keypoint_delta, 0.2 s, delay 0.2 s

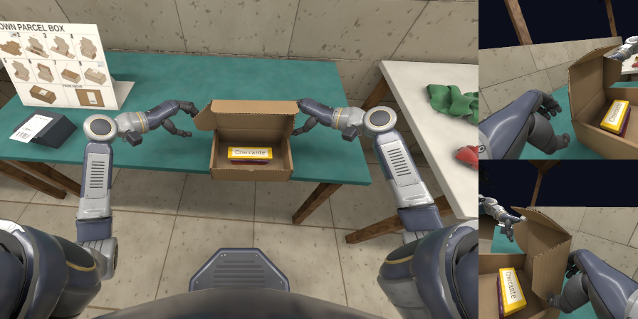R 148 457 416, -61 78 10, -54 -51 67, 45, tips 14 18 124, 21 79 126, 4 77 125, -12 77 122, -28 79 109. L -147 456 413, 60 78 17, -46 51 -72, 43, tips 15 -18 124, 21 -76 125, 4 -76 125, -13 -74 122, -28 -76 109. Base. Head 0 58. Camera 1368, 0 85 53, 100 0 0

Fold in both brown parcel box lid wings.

R574498505500498504504503497t501503500i500498500m500497500r500497500l500497500 L489494490474510501488518482t500498500i500502500m500503500l501501500 B500500500 E499500
